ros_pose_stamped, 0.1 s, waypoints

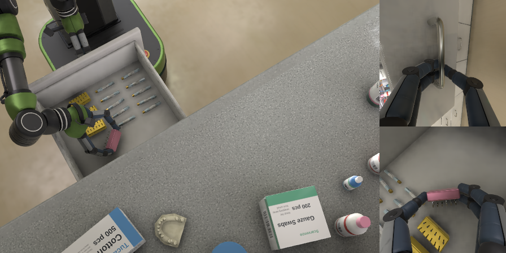R 587 -171 38, 52 46 -72, 66 -75 0, 54, tips 0 -35 145, 12 36 147, -12 36 147. L 340 -111 48, 78 -14 -61, -60 11 -79, 0, tips 0 3 143, 12 -5 145, -12 -3 144. Camera 989 -164 1102, -28 18 -94, 54 84 0
right_pose: {position: {x: 0.5872, y: -0.1706, z: 0.0380}, orientation: {x: -0.868, y: -0.325, z: -0.350, w: 0.133}}
right_gripper: {position: 0.0540}
right_thumb: {thumb_x: 0.0000, thumb_y: -0.0350, thumb_z: 0.1448}
right_index: {index_x: 0.0115, index_y: 0.0363, index_z: 0.1465}
right_middle: {middle_x: -0.0115, middle_y: 0.0360, middle_z: 0.1465}
left_pose: {position: {x: 0.3397, y: -0.1108, z: 0.0478}, orientation: {x: -0.575, y: 0.690, z: -0.336, w: 0.282}}
left_gripper: {position: 0.0000}
left_thumb: {thumb_x: 0.0000, thumb_y: 0.0034, thumb_z: 0.1432}
left_index: {index_x: 0.0115, index_y: -0.0053, index_z: 0.1452}
left_middle: {middle_x: -0.0115, middle_y: -0.0030, middle_z: 0.1442}

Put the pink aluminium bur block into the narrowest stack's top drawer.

right_pose: {position: {x: 0.5824, y: -0.1682, z: 0.0587}, orientation: {x: -0.897, y: -0.275, z: -0.313, w: 0.147}}
right_gripper: {position: 0.0398}
right_thumb: {thumb_x: 0.0000, thumb_y: -0.0185, thumb_z: 0.1410}
right_index: {index_x: 0.0115, index_y: 0.0215, index_z: 0.1437}
right_middle: {middle_x: -0.0115, middle_y: 0.0223, middle_z: 0.1438}
left_pose: {position: {x: 0.3395, y: -0.1108, z: 0.0484}, orientation: {x: -0.575, y: 0.690, z: -0.338, w: 0.281}}
left_thumb: {thumb_x: 0.0000, thumb_y: -0.0079, thumb_z: 0.1375}
left_index: {index_x: 0.0115, index_y: 0.0032, index_z: 0.1412}
left_middle: {middle_x: -0.0115, middle_y: 0.0037, middle_z: 0.1408}
